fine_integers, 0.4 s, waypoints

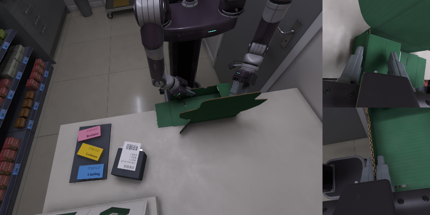R 387 -77 906, 1 72 -70, 100 1 2, 7. L 492 106 963, 58 -39 -71, 1 -87 49, 47. Base. Camera 852 -238 1605, -50 -1 -87, 13 99 -9
38711,-7681,90638,-17425,-17667,-7541,708,49178,10587,96320,25240,2252,8098,4732,0,0,0

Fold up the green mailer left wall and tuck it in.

38493,-7674,90695,-17411,-17667,-7432,0,49136,9496,93876,28171,1145,8404,5370,-18,-6,-1
